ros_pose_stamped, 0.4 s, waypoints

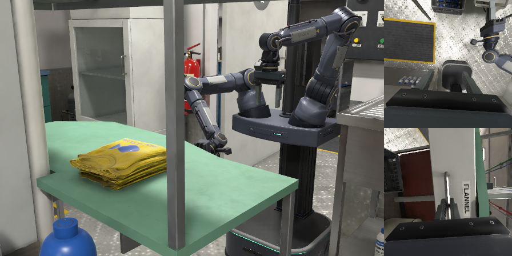R 697 -1 758, 97 22 -14, 14 2 99, 10. L 458 169 980, 0 0 -100, -1 -100 0, 71. Base. Camera 1727 923 1267, -72 -64 -26, -67 75 0
right_pose: {position: {x: 0.6974, y: -0.0011, z: 0.7581}, orientation: {x: 0.474, y: 0.586, z: 0.517, w: 0.405}}
right_gripper: {position: 0.0100}
left_pose: {position: {x: 0.4583, y: 0.1686, z: 0.9803}, orientation: {x: 1.000, y: -0.004, z: -0.002, w: 0.002}}
left_gripper: {position: 0.0708}
base: {forward: 0.0000, left: 0.0000, turn_left: 0.000}

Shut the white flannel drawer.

right_pose: {position: {x: 0.7164, y: -0.0004, z: 0.7581}, orientation: {x: 0.470, y: 0.589, z: 0.514, w: 0.410}}
right_gripper: {position: 0.0056}
left_pose: {position: {x: 0.4582, y: 0.1688, z: 0.9803}, orientation: {x: 1.000, y: -0.004, z: -0.002, w: 0.002}}
base: {forward: 0.0001, left: 0.0000, turn_left: 0.000}
